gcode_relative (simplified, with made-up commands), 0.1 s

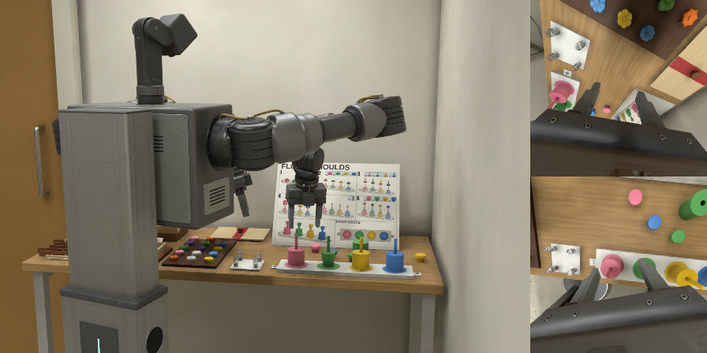R 481 -220 135, 19 12 -97, 56 -83 0, 68. L 536 5 143, 12 -22 -97, 88 47 0, 63. Base. Camera -1122 -854 574, 89 42 -17, 43 -90 -1

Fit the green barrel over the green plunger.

T1 G91 G1 X20.2 Y-12.2 Z0.6 A-0.8 B1.0 C0.9 S68.4
